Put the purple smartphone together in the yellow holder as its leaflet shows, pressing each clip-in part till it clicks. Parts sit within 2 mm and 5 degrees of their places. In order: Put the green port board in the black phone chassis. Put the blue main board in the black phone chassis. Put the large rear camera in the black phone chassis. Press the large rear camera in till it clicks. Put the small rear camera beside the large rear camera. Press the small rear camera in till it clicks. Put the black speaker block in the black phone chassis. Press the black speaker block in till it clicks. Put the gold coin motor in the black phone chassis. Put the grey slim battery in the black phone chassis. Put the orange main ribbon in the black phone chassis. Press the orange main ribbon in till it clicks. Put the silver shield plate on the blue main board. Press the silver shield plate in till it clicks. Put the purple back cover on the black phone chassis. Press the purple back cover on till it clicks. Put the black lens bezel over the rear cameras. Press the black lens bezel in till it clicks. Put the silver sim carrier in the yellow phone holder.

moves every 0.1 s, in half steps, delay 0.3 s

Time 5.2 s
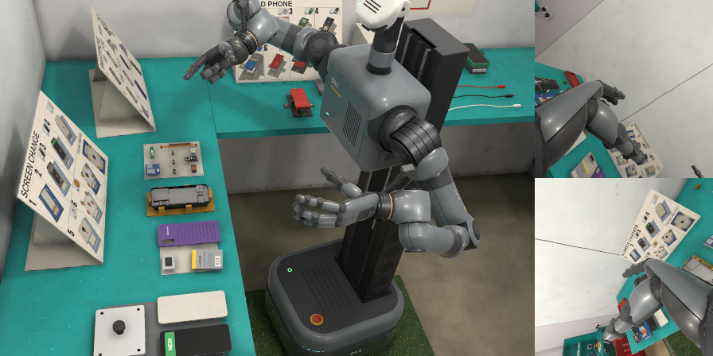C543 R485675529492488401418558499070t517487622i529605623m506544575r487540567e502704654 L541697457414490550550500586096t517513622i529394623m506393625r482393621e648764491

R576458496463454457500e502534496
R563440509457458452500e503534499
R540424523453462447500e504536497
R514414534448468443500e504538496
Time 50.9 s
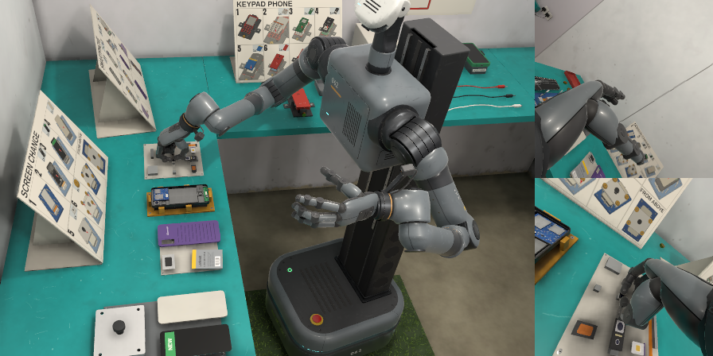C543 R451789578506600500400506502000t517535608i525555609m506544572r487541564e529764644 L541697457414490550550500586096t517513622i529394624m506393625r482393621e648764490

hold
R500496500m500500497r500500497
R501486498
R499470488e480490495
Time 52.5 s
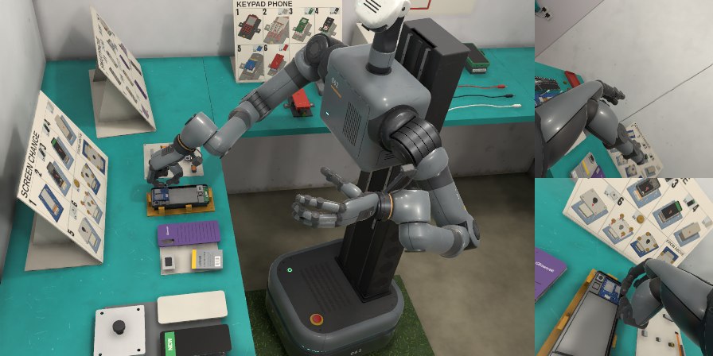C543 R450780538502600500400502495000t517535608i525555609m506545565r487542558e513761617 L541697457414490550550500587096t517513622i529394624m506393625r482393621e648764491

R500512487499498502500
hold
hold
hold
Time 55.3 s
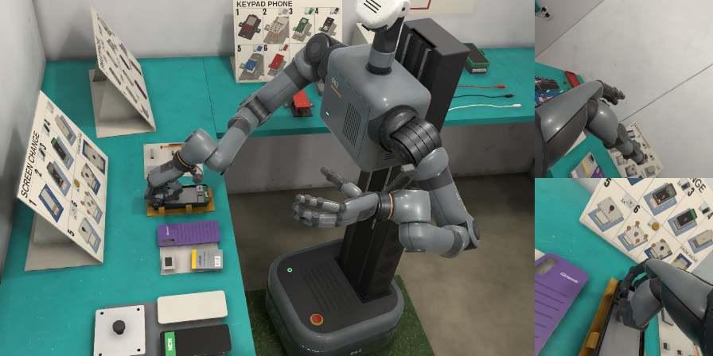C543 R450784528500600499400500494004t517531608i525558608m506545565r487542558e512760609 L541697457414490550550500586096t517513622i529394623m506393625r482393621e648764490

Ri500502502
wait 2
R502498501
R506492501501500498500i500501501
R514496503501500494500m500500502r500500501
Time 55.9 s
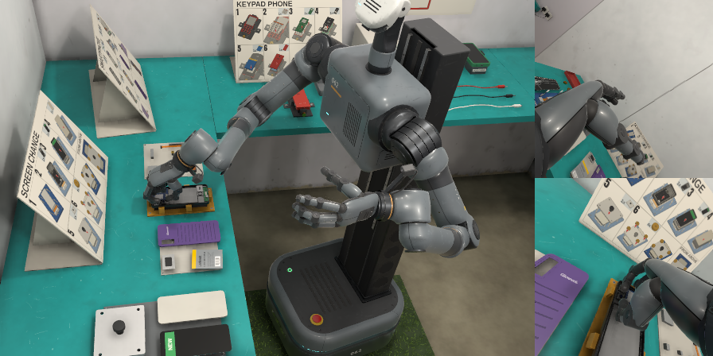C543 R450784528500600499400500494005t517531608i525561609m506545565r487542558e512760609 L541697457414490550550500586096t517513622i529394624m506393625r482393621e648764491

R521504504502500492500t500501500i500499499m500499505r500499505
R516512504m500500506
R505516503i500499499m500500506r500499506
R500522500i500499499m500500504
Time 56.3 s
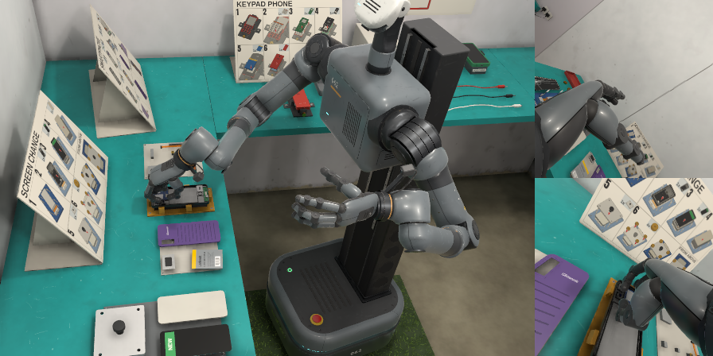C543 R451783529502600500400502494005t517531608i525562610m506545565r487542558e512760609 L541697457414490550550500586096t517513622i529394623m506393625r482393621e648764491

R499526502
R502528501r500500501
R504528502i500501503
R504528502
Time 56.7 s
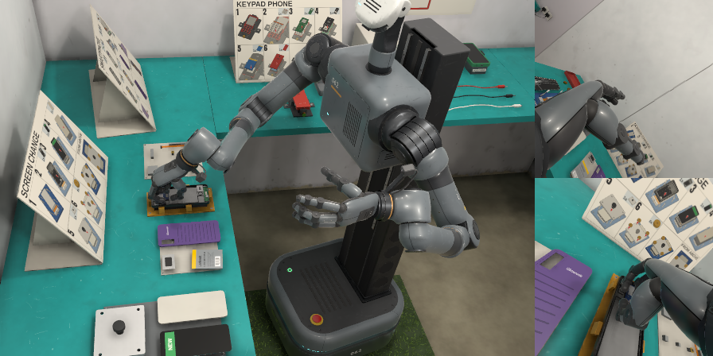C543 R453784529503600500400503494003t517532608i525560608m506544572r487540564e513761609 L541697457414490550550500586096t517513622i529394623m506393625r482393621e648764491

Ri500502505
hold
Ri500503506
Ri500504506
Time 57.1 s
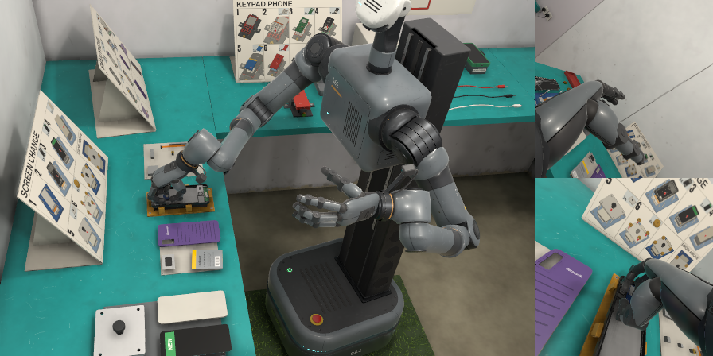C543 R453785529502600499400502494002t517532608i525559606m506544573r487540565e514761610 L541697458414490550550500586096t517513622i529394624m506393625r482393621e648764491

R505528503
Ri500505506
Ri500505506
R504528502t500497500i501508506m500500501
R504520502i501509506r500500501
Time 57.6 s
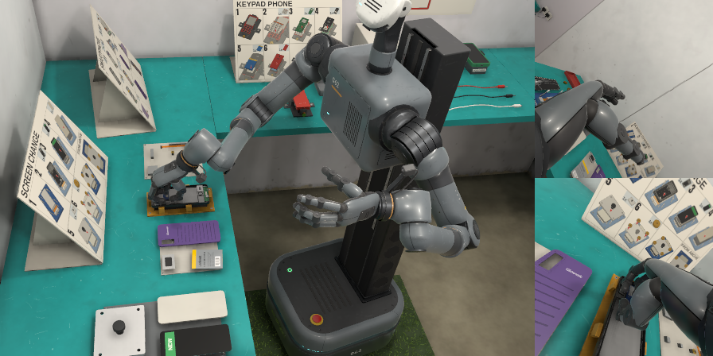C543 R453785529502600499400502494002t517532608i525559607m506544573r487540565e514761610 L541697458414490550550500586096t517513622i529394624m506393625r482393621e648764491

R504508504i501510506m500500501
R504492509500500500500i501510506m500500501
R504480520496502507500
R510480538492502516500
R520484553486502522500i500496497e529516575 L501500503
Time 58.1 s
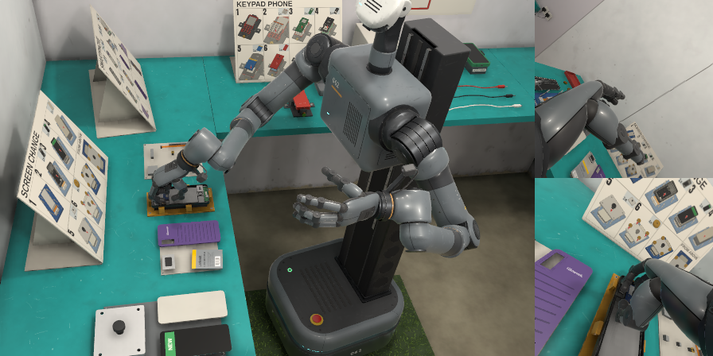C543 R454784529503600499400503494006t517530608i525562610m506544574r487540566e514761610 L541697457414490550550500586096t517513622i529394624m506393625r482393621e648764491

R526490564484502528500i499494496
R527494572486502529500i499494496
R530500578491502518500 L500504500
R531504585498502504500i500499499
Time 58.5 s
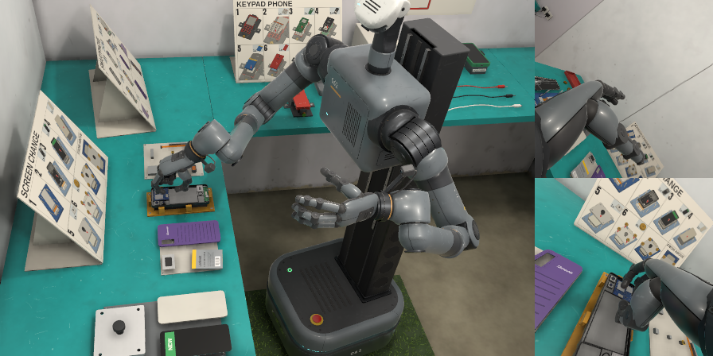C543 R455780536492599493400492495010t517529608i526569614m506544575r487540566e518764620 L541697457414490550550500586096t517513622i529394624m506393625r482393621e648764491

R527506583506502487500
R523510574513502478500e511486541
R516512562515502474500
R511514548515502474500
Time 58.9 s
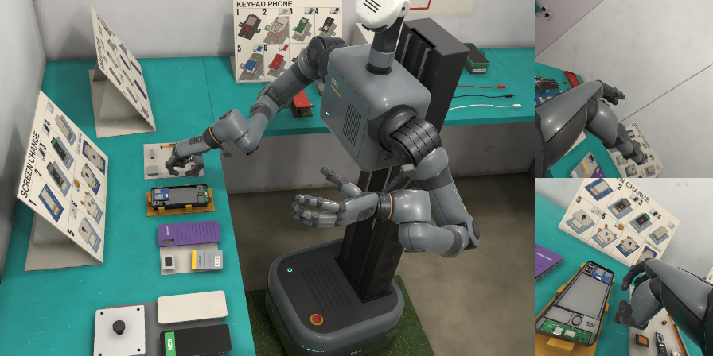C543 R461778553479597487402478498008t517529608i525563610m506544575r487540566e529766639 L541697458414490550550500586096t517513622i529394623m506393625r482393621e648764491

R510522534513502479500
R506530523509502487500
R503528513
R500520504
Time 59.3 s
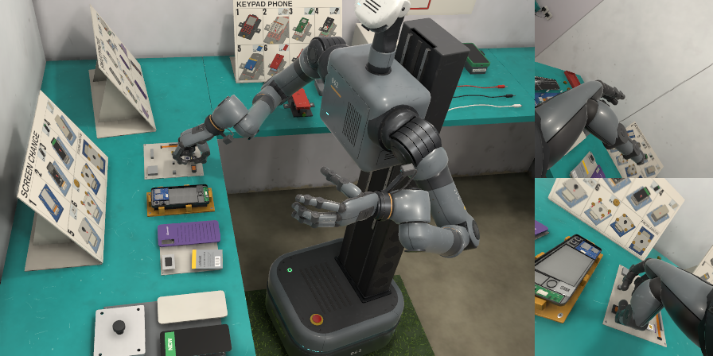C543 R466780567496600496400496498007t517529608i525563609m506544575r487540566e531764646 L541697458414490550550500586096t517513622i529394623m506393625r482393621e648764491

hold
hold
hold
hold
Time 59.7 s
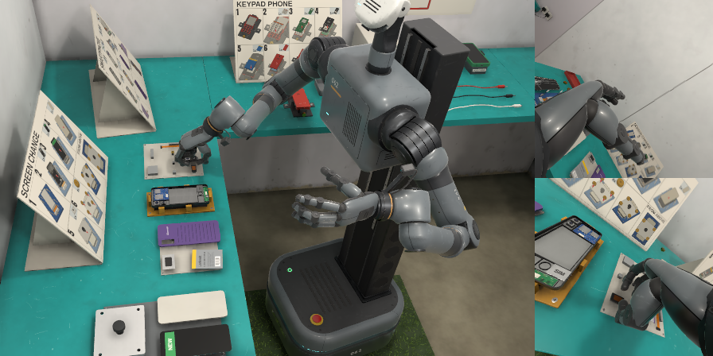C543 R467785570502600500400502498007t517529608i525563609m506544575r487540566e533764647 L541697458414490550550500586096t517513622i529394624m506393625r482393621e648764491

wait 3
R500510500
R500516500
R500518500
R500514500
R500510500
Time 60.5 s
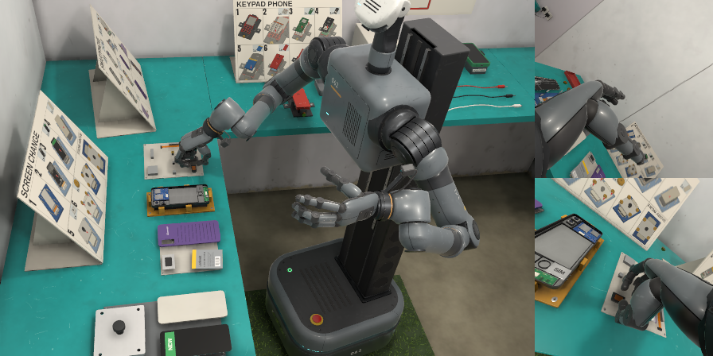C543 R467787570501600500400501498007t517529608i525563609m506544575r487540566e533764647 L541697457414490550550500586096t517513622i529394623m506393625r482393621e648764491

hold
hold
hold
Rt500504500i499494500
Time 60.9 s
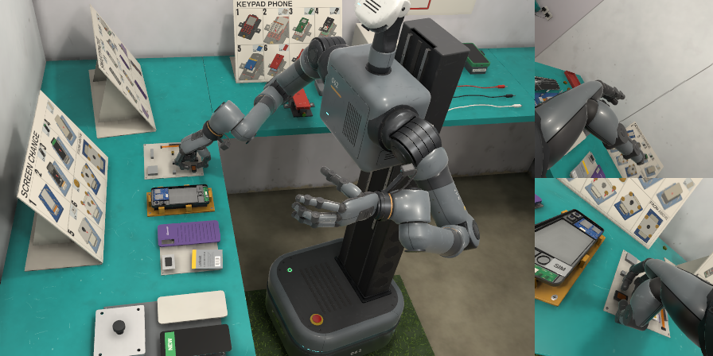C543 R467789570501600500400501498007t517529608i525563609m506544575r487540566e534764647 L541697457414490550550500586096t517513622i529394623m506393625r482393621e648764491

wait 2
Rt500503499i499494499
Rt501500499i500498499
Rt501502498i500496497m500500497r500500498
Rr500500497
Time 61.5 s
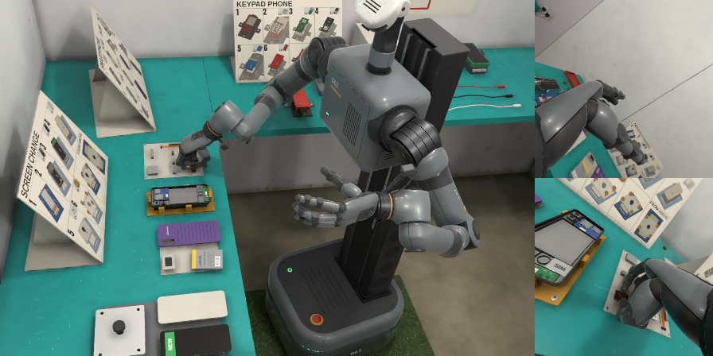C543 R467789570501600500400501498002t517532608i525558610m506544575r487540566e534764647 L541697457414490550550500586096t517513622i529394624m506393625r482393621e648764491

Rt501505498i500495498m500500497
Ri500496499m500500497r500500497
Rm500500497r500500497
Rm500500497
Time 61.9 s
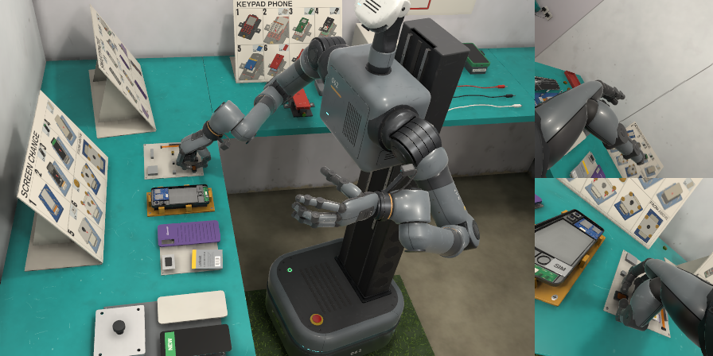C543 R467789570501600500400501498002t517531608i525557609m506544572r487540565e534764647 L541697457414490550550500586096t517513622i529394623m506393625r482393621e648764491

R500498500m500500497r500500497
R500490500
R501478494m500500497r500501498
R505464482
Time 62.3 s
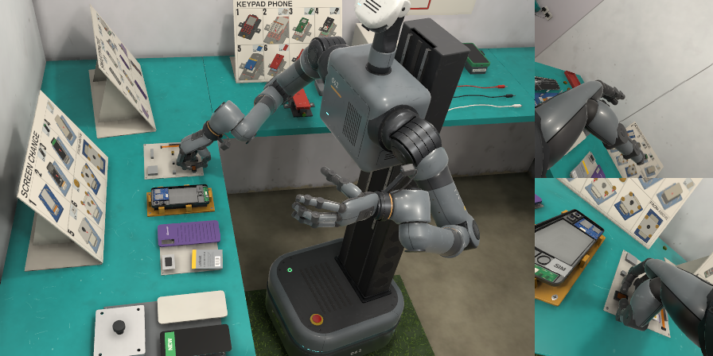C543 R467789570501600500400501498002t517532607i525557610m506544569r487540561e534764647 L541697457414490550550500586096t517513622i529394623m506393625r482393621e648764491

R510462458
R516472432498502499500e459504444
R518486415
R522496408498502499500
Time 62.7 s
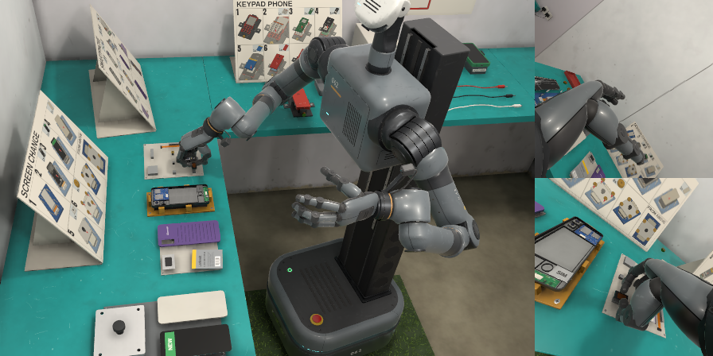C543 R467784569501600500400501498002t517532608i525557610m506544566r487541559e532764645 L541697458414490550550500586096t517513622i529394624m506393625r482393621e648764491

R523502411498502499500
R518508420498502499500
R516512432
R514512446498500499500
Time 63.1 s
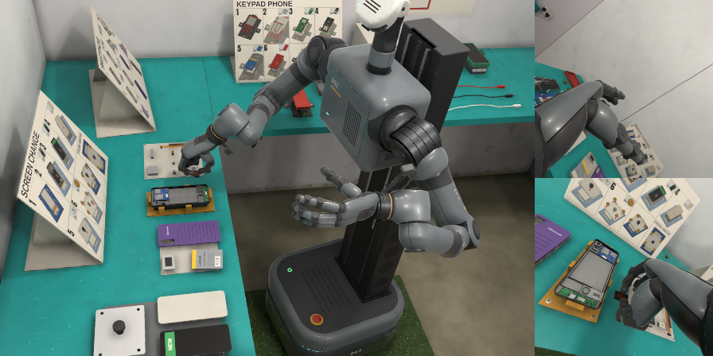C543 R471779552502600499400502500002t517532608i525557610m506544565r487541559e524766631 L541697457414490550550500586096t517513622i529394623m506393625r482393621e648764491

R509512464e491496473
R505512482
R501512494
hold
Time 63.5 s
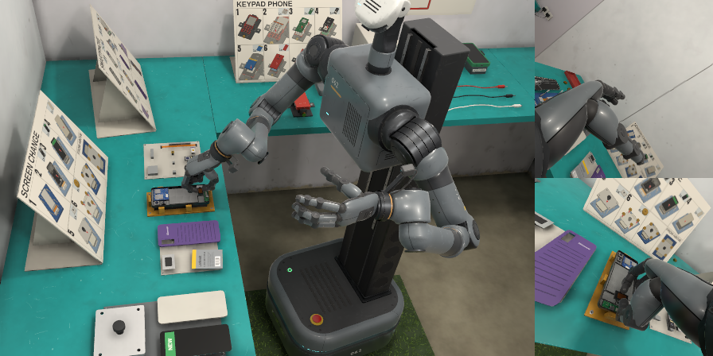C543 R475781536503600498400503501002t517532608i525557610m506544565r487541559e522767618 L541697457414490550550500587096t517513622i529394623m506393625r482393621e648764491

hold
R500502500
hold
hold
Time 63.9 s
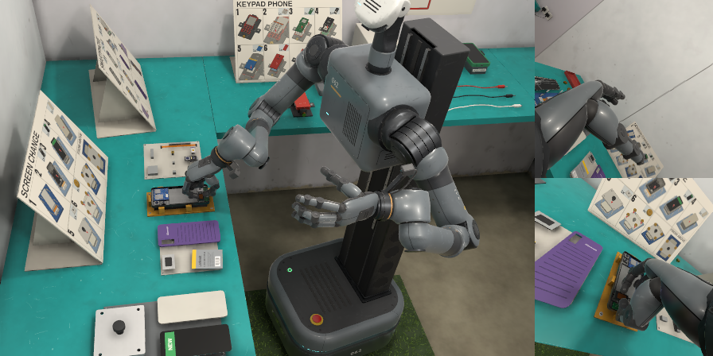C543 R476783534503600498400503501002t517532608i525557610m506544565r487541559e521767617 L541697457414490550550500586096t517513622i529394623m506393625r482393621e648764491

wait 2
R500504500502502501500t500504499i499495497r500501499
R502506501
R502508501503502499500
R500510500
hold
R500504500
